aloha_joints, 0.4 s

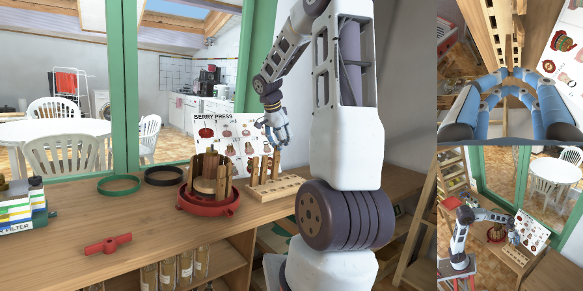R joints 78 13 113 -31 49 0, 278 -512 195, -35 -23 -91, 53 -85 1, 4, tips 19 -9 146, 18 10 146, -18 5 145, -18 -6 145. Torso joints 427. Camera 498 414 437, 2 -96 -28, -100 -4 7
[1.370, 0.230, 1.965, -0.545, 0.858, -0.008, 0.03, 0.019, -0.009, 0.146, 0.018, 0.010, 0.146, -0.018, 0.005, 0.145, -0.018, -0.006, 0.145, 0.427]

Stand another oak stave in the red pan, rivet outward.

[1.174, 0.200, 2.007, -0.490, 1.073, 0.450, 0.00, 0.019, 0.003, 0.141, 0.018, -0.008, 0.138, -0.018, -0.011, 0.137, -0.018, 0.010, 0.138, 0.427]
